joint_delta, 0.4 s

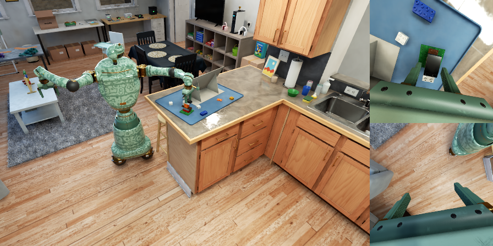R joints 111 13 68 114 25 129 2, 207 -567 181, 0 0 -100, 0 100 0, 110. L joints 108 59 -84 55 -140 129 -13, 542 547 127, 0 1 -100, 61 -80 -1, 50. Torso joints 283. Base. Camera 2072 34 1098, -76 24 -60, 30 95 0

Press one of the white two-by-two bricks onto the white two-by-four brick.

R500500500501500500500500 L554510476529476561508500 B500500500
